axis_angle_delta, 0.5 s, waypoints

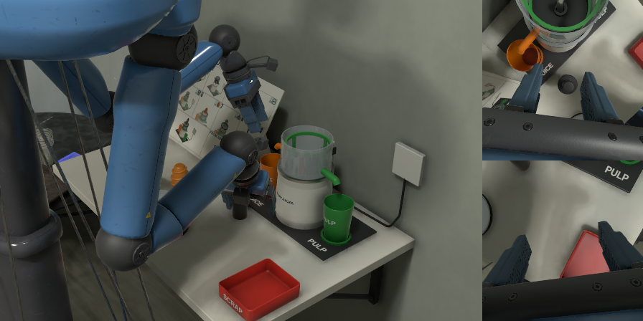R 359 -177 184, 39 17 -91, 39 -92 0, 88. L 552 -43 274, 15 -35 -93, -93 -38 -1, 50. Base. Camera -670 -1006 1108, 66 55 -52, 64 -77 0

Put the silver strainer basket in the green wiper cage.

right position: 0.0 0.0 0.0
left position: -5.4 9.3 -3.7; rotation: 0.02 0.03 1.00 20.9; gripper: 5.0
base: 0.0 0.0 0.0
